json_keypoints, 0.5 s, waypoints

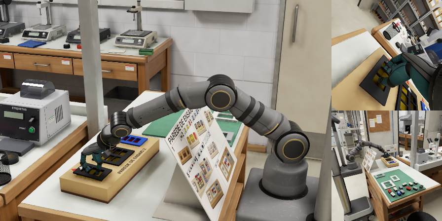R 657 132 70, 4 -6 -100, 100 -7 4, 23, tips 12 22 104, 17 57 105, 4 57 105. Base. Camera 18 1242 793, 30 -88 -38, -95 -33 0
{"arm": {"points": [652.6, 139.8, 190.0, 635.9, 133.5, 69.4, 678.4, 130.5, 71.2], "thumb": [12.5, 21.8, 104.4], "index": [17.2, 57.0, 104.9], "middle": [4.1, 57.1, 105.3]}, "base": [0.0, 0.0, 0.000]}

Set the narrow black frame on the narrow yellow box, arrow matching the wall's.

{"arm": {"points": [656.8, 132.9, 186.8, 644.0, 132.4, 66.7, 671.9, 130.4, 67.0], "thumb": [12.6, 31.3, 102.0], "index": [17.7, 51.6, 104.1], "middle": [4.1, 53.2, 103.9]}, "base": [0.0, 0.1, 0.000]}
